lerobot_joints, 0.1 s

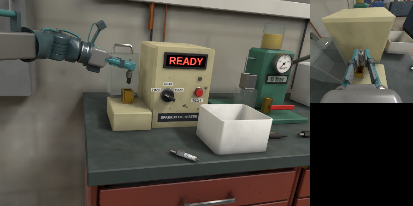R joints 36 88 112 111 -73 -46 -99, 637 -618 189, 15 -96 -24, -99 -15 -2, 15. Torso joints 683. Camera -184 -465 320, 92 -28 -29, -27 -96 8
{"j1.pos": 35.9, "j2.pos": 87.6, "j3.pos": 112.1, "j4.pos": 111.3, "j5.pos": -72.9, "j6.pos": -46.3, "j7.pos": -99.2, "grip.pos": 15, "t1.pos": 682.6}

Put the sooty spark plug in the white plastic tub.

{"j1.pos": 38.4, "j2.pos": 90.8, "j3.pos": 106.1, "j4.pos": 105.2, "j5.pos": -60.3, "j6.pos": -52.5, "j7.pos": -107.6, "grip.pos": 1, "t1.pos": 682.6}
